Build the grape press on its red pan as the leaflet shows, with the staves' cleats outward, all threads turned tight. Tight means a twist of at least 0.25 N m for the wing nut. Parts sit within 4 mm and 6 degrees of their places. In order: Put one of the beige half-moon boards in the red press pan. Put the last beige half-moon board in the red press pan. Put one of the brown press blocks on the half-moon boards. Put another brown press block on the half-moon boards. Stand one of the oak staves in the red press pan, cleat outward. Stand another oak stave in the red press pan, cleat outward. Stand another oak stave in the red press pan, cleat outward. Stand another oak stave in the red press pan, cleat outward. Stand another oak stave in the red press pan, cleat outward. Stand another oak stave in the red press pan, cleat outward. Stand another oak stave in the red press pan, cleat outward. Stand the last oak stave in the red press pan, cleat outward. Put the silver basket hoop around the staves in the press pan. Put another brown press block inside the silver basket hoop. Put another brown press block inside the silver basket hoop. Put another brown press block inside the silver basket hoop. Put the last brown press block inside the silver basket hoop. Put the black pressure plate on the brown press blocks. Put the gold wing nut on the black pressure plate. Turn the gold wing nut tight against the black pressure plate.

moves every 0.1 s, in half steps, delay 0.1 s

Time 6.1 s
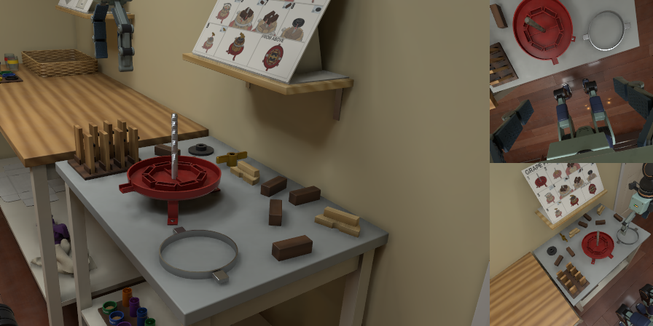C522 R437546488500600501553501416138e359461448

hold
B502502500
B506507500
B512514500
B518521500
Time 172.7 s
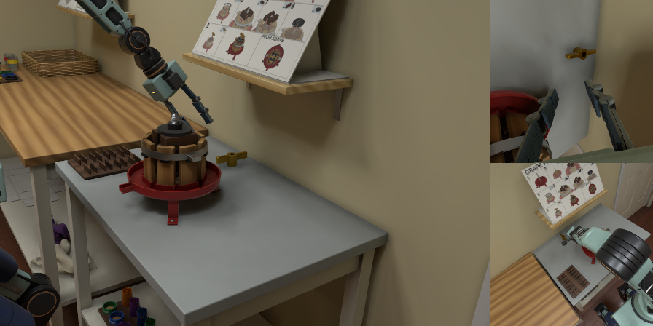C522 R474602569559579516545451574055e372488534

R521546547461448484500
R523544548459450483500
R527542548458450485500
R530538547459452488500
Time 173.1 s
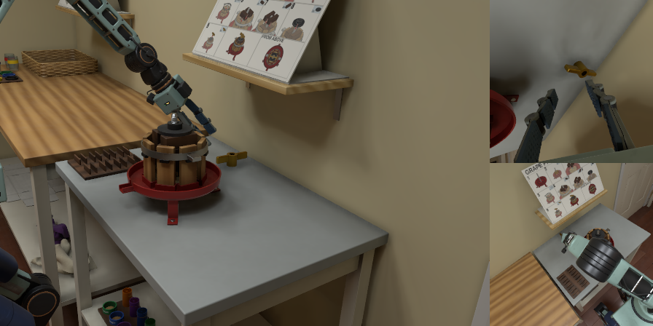C522 R479612580562577515507476597055e375499546

R536530539462458491500
R535526532470468493500
R533526519484482496500
R522520509494492499500
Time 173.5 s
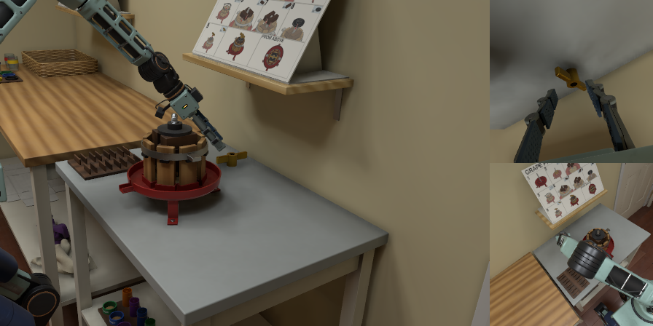C522 R486619587563577513482498598055e382507551

R510508503
hold
hold
R500500500
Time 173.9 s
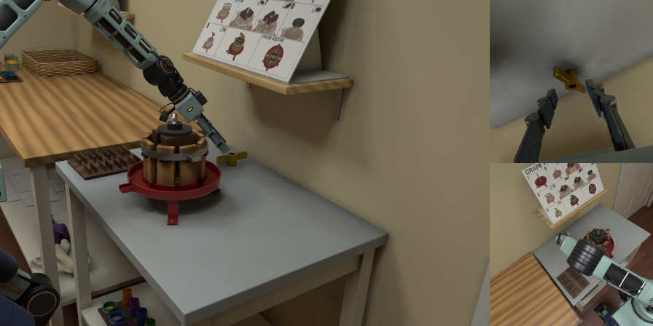C522 R488620587563577513481499598055e383508551

R502504501
R514518503500502500500
R526532507e517536520
R532538508e518544521
R530532507501500498500
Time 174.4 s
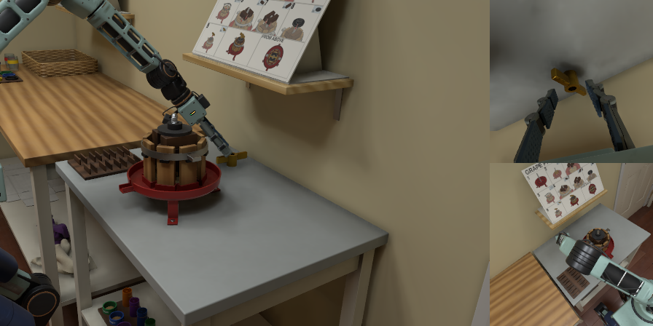C522 R491625588563577512482499598055e387515554

R521524504
R509514505
R504506502
hold
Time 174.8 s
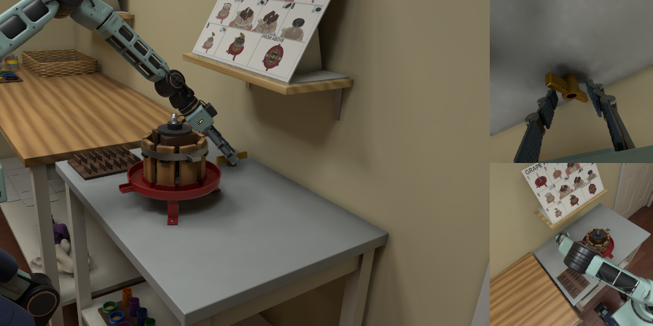C522 R495629589563576512482499598055e389519555

hold
R500500500500500500464
hold
hold
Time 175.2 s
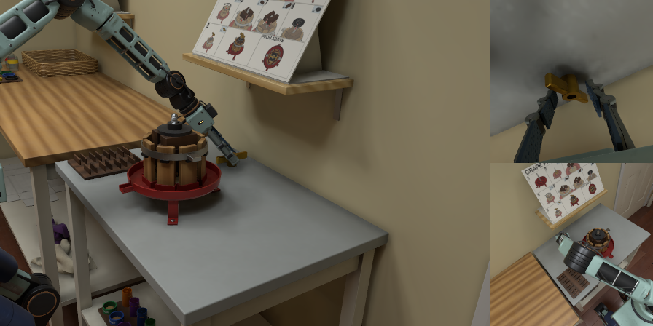C522 R495629589563576513482499598047e389519555

hold
hold
hold
hold
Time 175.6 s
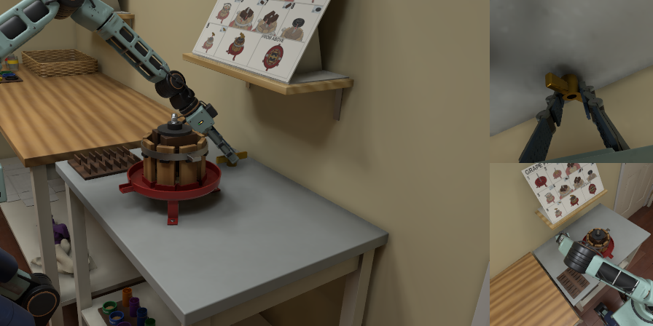C522 R496629589563576513482499598029e389519555

hold
R496480495503504499500
R490458488505508498500
R476444472511514497500
R463442454517524498500
